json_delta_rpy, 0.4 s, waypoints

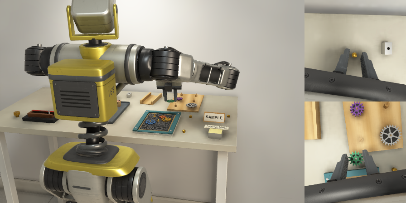R 491 -141 864, 36 3 -93, 8 -100 0, 34. L 631 205 840, 41 -9 -91, -21 -98 0, 27. Base. Camera -914 -451 1387, 90 26 -35, 26 -96 -3

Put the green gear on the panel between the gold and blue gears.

{"right": {"position": {"x": -101.6, "y": 19.5, "z": 0.0}, "rotation": {"roll": 0.1, "pitch": 0.5, "yaw": -28.4}, "grip": 0.25}, "left": {"position": {"x": 0.0, "y": 0.0, "z": 0.1}}}
